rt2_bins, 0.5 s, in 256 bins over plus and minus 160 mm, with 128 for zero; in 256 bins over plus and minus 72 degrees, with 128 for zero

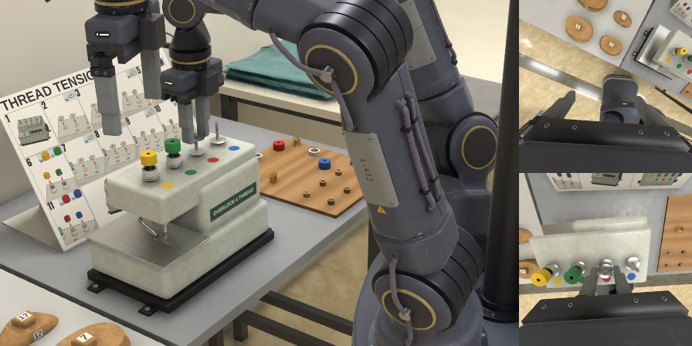R 494 -151 233, 0 0 -100, -33 -94 0, 29. L 424 223 430, 0 0 -100, 0 -100 0, 110. Base. Camera -12 1118 808, 27 -86 -43, -96 -28 -3

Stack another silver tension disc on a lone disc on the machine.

0 128 128 118 128 128 128 206 128 128 128 128 128 128 0 128 128 128
